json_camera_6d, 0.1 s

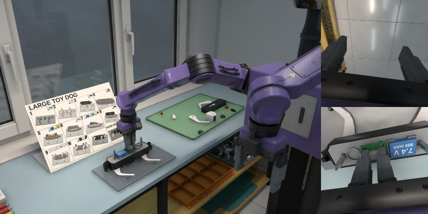R -132 165 1246, 1 91 41, -72 29 -63, 15. L 237 168 710, 1 91 41, 60 32 -73, 94. Base. Camera 1461, -1 -91 -41
{"right": {"position": [-0.132, 0.165, 1.246], "rotation": [0.689, 0.289, -0.665, -0.725, 0.289, -0.625], "gripper": 0.015}, "left": {"position": [0.237, 0.168, 0.710], "rotation": [0.801, -0.249, 0.544, 0.598, 0.322, -0.734], "gripper": 0.094}, "base": [0.000, 0.000, 0.000]}

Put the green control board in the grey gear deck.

{"right": {"position": [-0.131, 0.162, 1.246], "rotation": [0.689, 0.290, -0.665, -0.725, 0.289, -0.625], "gripper": 0.000}, "left": {"position": [0.237, 0.167, 0.710], "rotation": [0.801, -0.249, 0.544, 0.598, 0.322, -0.734], "gripper": 0.094}, "base": [0.000, 0.000, 0.000]}
